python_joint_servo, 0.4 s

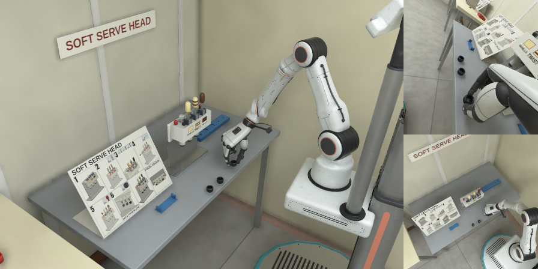R joints 25 29 123 52 48 -147, 513 -66 47, 0 0 -100, 59 81 0, 13, tips 21 43 176, 22 90 178, 9 65 89, -15 61 79, -31 59 72. Torso joints 528. Base. Camera -67 1296 1128, 41 -74 -53, -87 -50 1
arm.servo_j([0.444, 0.499, 2.146, 0.906, 0.833, -2.563])
arm.gripper.move(0.013)
arm.move_thumb(0.021, 0.043, 0.176)
arm.move_index(0.022, 0.090, 0.178)
arm.move_middle(0.009, 0.065, 0.089)
arm.move_ring(-0.015, 0.061, 0.079)
arm.move_little(-0.031, 0.059, 0.072)
torso.move(0.528)
base.move(0.000, 0.000, 0.000)

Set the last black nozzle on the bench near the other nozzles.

arm.servo_j([0.440, 0.500, 2.146, 0.911, 0.829, -2.563])
arm.gripper.move(0.000)
arm.move_thumb(0.023, 0.054, 0.173)
arm.move_index(0.023, 0.079, 0.175)
arm.move_ring(-0.015, 0.062, 0.079)
arm.move_little(-0.030, 0.059, 0.072)
